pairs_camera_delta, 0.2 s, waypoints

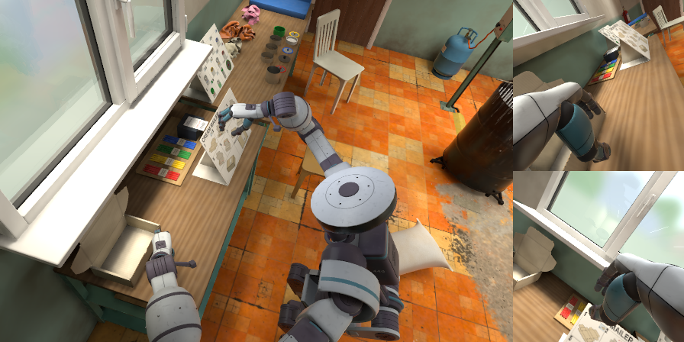R -111 -169 1333, -53 50 68, -84 -41 -36, 31, tips 22 32 153, 30 84 155, 6 84 155. L -350 310 1270, -18 47 87, 30 86 -40, 67, tips 21 -14 153, 30 -101 155, 5 -102 155. Base. Camera 1328, 13 -63 -77

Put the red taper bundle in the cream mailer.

R: position x=+0 y=+0 z=+0 rotation rx=+0.0 ry=+0.0 rz=+0.0 grip=-1 thumb thumb_x=+0 thumb_y=+0 thumb_z=+0 middle middle_x=+0 middle_y=+0 middle_z=+0 | L: position x=+33 y=-29 z=+36 rotation rx=-3.3 ry=-1.7 rz=-3.7 grip=+1 thumb thumb_x=+0 thumb_y=+0 thumb_z=+0 index index_x=+0 index_y=+0 index_z=+0 middle middle_x=+0 middle_y=-1 middle_z=+0 | base forward=+0 left=+0 turn_left=+0.0
